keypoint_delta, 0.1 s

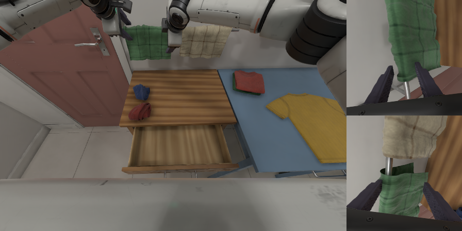R -24 256 610, -20 63 75, 2 77 -64, 91. L -206 223 622, 6 64 76, 2 76 -65, 51. Base. Head 0 56. Camera 1328, 0 83 56, 100 0 0

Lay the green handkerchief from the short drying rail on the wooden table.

R501498496500504498500496503 L500500500500499500499499499 B500500500 E500499
